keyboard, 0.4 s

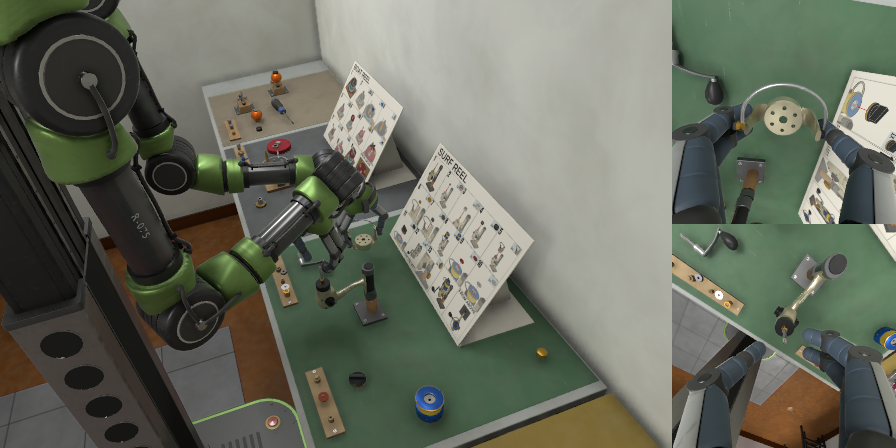R -112 730 798, 0 100 0, 87 0 -50, 40, tips 0 -29 145, 12 28 146, -12 28 146. L -18 859 1018, 0 100 0, 94 0 33, 69, tips 0 44 145, 12 -42 147, -12 -42 147. Base. Camera 1725, -6 62 78, 99 10 0

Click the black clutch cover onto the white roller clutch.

R> d6 s17 e4 z12 thumb 0 -9 0 index 0 9 0 middle 0 9 0 L> a2 r17 s2 x15
